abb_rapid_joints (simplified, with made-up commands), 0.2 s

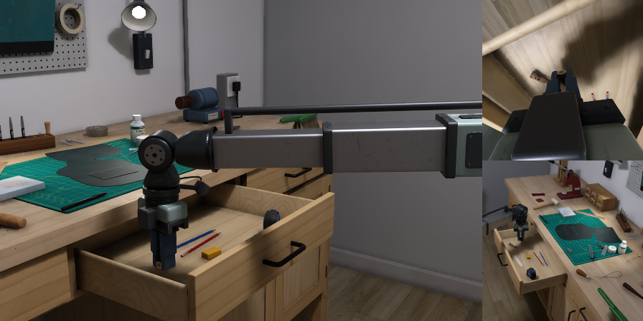R joints 44 87 179 175 0 -87 -53, 660 -596 49, 0 0 -100, 15 -99 0, 15. Camera 1133 277 497, -58 -77 -25, -80 60 0
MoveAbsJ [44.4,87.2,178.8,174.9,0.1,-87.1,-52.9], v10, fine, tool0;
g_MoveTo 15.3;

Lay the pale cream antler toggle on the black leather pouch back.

MoveAbsJ [45.0,90.6,182.4,178.6,0.1,-90.5,-54.5], v300, fine, tool0;
g_MoveTo 0.0;
